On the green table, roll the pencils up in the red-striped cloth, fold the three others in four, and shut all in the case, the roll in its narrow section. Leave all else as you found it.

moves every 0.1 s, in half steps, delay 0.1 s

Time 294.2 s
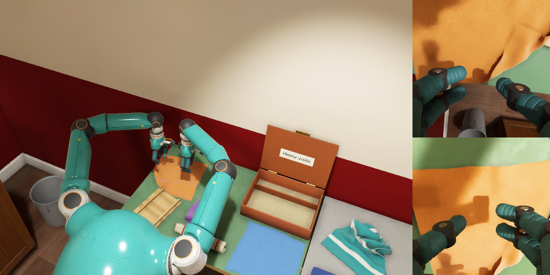C542 R479809550500600500467500405030t500476645i512523646m488523646e516751485 L445811561500600500468500405030t500524645i512477647m488477646e373745540

R512562495500498500500e515522497 L518560494
R511554496 L515556495500498500500
R509540498 L511540496
R505530497 L507530497
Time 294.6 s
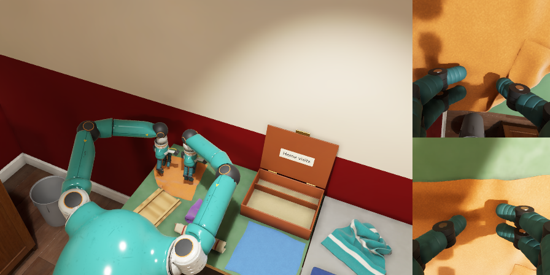C542 R482822549501600500468500405030t500476645i512523646m488523646e519756485 L448824559500600500468500405030t500524645i512477647m488477646e377749541

R502512500
L500504500
hold
hold
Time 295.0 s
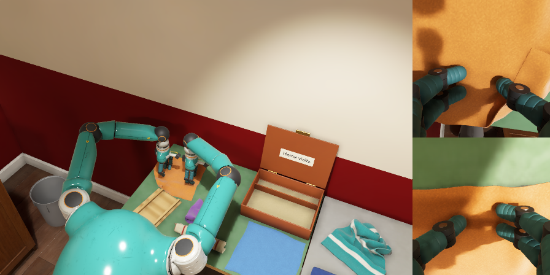C542 R482825549500600500468500405030t500476645i512523646m488523646e519756485 L449826559500600500468500405030t500524645i512477647m488477646e378750541

R500500500 L500504500
R500502500 L500508500
R500504500 L500512500
L500514500
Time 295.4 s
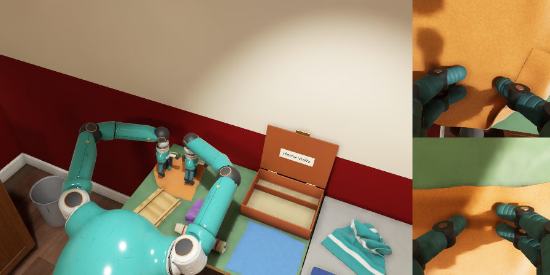C542 R482825549500600500468500405030t500476645i512523646m488523646e519757485 L449828559500600500468500405030t500524645i512477646m488477646e378751542

R500502500 L500518500
R500504500 L500520500t500498500i500502500m500501500
L500518500t500495499i500504499m500504499
R501504502 L500516498t500491498i500507499m500506499
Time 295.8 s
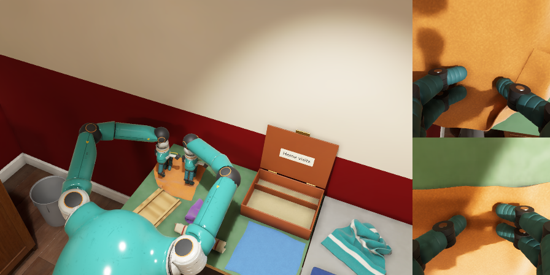C542 R482825549500600500468500405030t500476645i512523646m488523646e519757485 L449828559500600500468500405028t500524644i512478646m488478646e378751542

R501504502 Li500506499m500506499
L498514500
Lt500499500
Rm500500501 Lt500501501i500500501m500500501
Lt500503502i500499501m500499501
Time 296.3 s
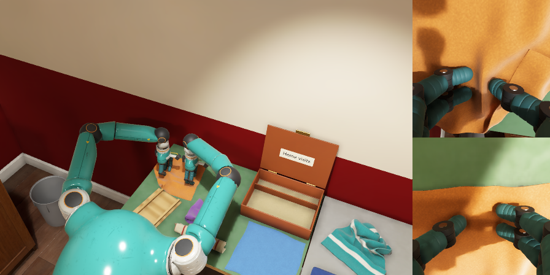C542 R482825549500600500468500405030t500476645i512523646m488523647e519757485 L449828559501600501468501405016t500516643i512483645m488483645e378751542

Rt500505500i500496500m500496500 Lt500499501i500502501m500501501
Rm500495500 L498514500t500493498i500506499m500506499
Rt500505500i500496500m500495500 Lt500488496i500510497m500510497
Rt500505500i500496500m500495500 Lt500489496i500510497m500510497
Rt500505500i500496500m500496500 L497514497t500492497i500508498m500508498
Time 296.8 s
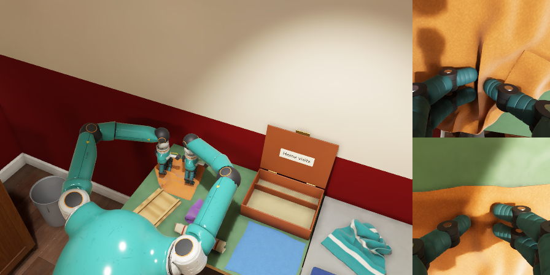C542 R482825549500600500468500405020t500481645i512519646m488518646e519757485 L449829559500600501468501405000t500508641i512491643m488490642e378751542

Rt500505500i500496500m500496500 Lt500494498
R502506500t500505500i500496500m500496500 Li500505499m500506499
Rt500505500i500496500m500496500 L496514499i500506499
Rt500505500i500496500m500496500 L498516500t500493498
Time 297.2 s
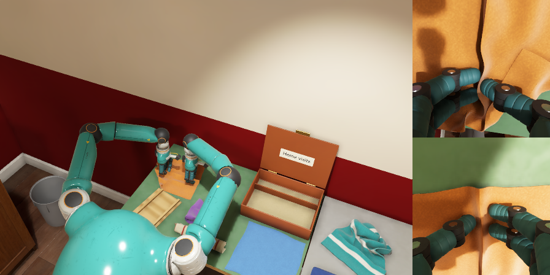C542 R482825549500600500468500405010t500487645i512515646m488514646e519757485 L449828559501600501468501405000t500508641i512491643m488491643e378751542

Rt500505500i500496500m500496500
Rt500505500i500496501m500496501 Lm500506499
R500506502t500505500i500496501m500496501 Li500507498
Rt500505500i500496500m500496500 L496516499t500492497m500507498
